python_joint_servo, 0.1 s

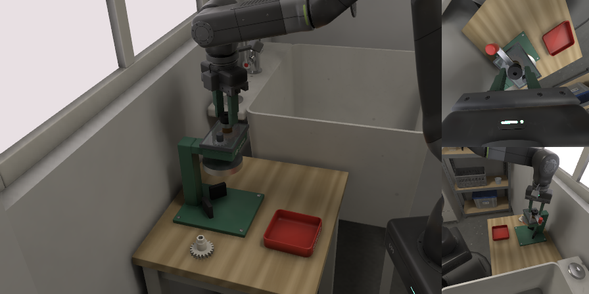R joints 23 31 71 0 78 124, 515 -260 251, 0 0 -100, -56 83 0, 40. Torso joints 344. Camera 544 700 761, -1 -85 -53, -100 5 -7
arm.servo_j([0.394, 0.537, 1.247, 0.001, 1.354, 2.158])
arm.gripper.move(0.040)
torso.move(0.344)

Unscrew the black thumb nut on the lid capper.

arm.servo_j([0.394, 0.538, 1.245, 0.000, 1.356, 2.660])
